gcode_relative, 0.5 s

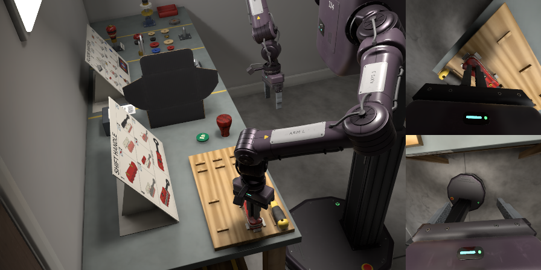R 254 -208 933, 0 17 -98, 17 -97 -17, 110. L 434 349 917, 1 -1 -100, 75 -66 1, 9. Base. Camera 553 1126 1851, 0 -79 -62, -99 8 -10

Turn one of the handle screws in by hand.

T2 G91 G1 X0.0 Y0.0 Z0.0 A0.2 B0.0 C-18.0 S0.0
